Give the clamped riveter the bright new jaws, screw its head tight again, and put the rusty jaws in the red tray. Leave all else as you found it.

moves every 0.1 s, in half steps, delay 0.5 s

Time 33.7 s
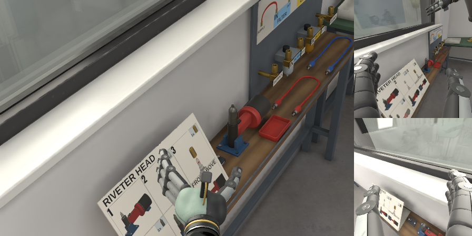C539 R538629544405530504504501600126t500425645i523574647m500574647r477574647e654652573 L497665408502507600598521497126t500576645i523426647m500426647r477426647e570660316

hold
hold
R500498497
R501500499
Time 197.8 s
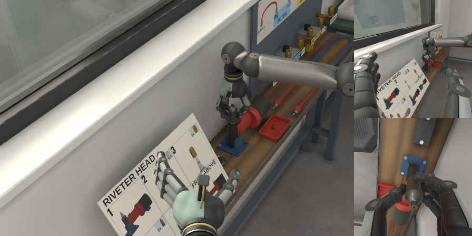C539 R528749554500600499408500539023t500480645i523511645m500521647r477512645e607692513 L496665407502507600598521497126t500576645i523426647m500426647r477426647e570660316

R504498504500492500500t500499500i500501500r500501500
R504500502500434500500m500501500
R504500502500400500500t500500499i500502500m500501500r500502500
R504500502500390500500t500500499i500502500m500502500r500502500
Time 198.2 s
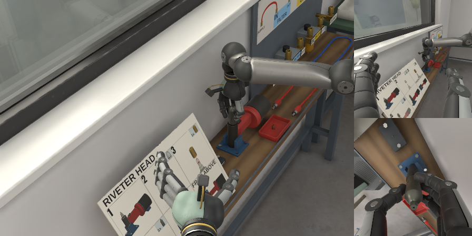C539 R527749554499600500465500593023t500480645i523511645m500521647r477512645e603689514 L496665407502507600598521497126t500576645i523426647m500426647r477426647e570660316

R503498503500388500500t500496499i500506500m500505499r500506500
R503498500500388500500t500493500i500511501r500510501
R503498500500392500500t500493500i500511501m500502499r500510501
R501500499500392500500t500497500r500507501
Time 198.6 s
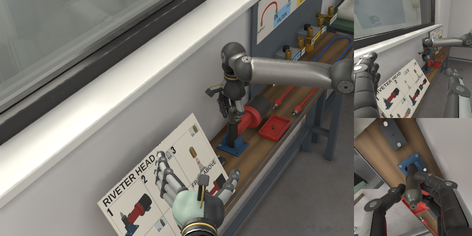C539 R527749554500600500455500589027t500478645i523512645m500522648r477512645e603689514 L496665407502507600598521497126t500576645i523426647m500426647r477426647e570660316

R503500500500392500500t500500501r500504501
R503500500500390500500
R503498500499390501500t500501500
R503498500499392501500t500501500r500501500
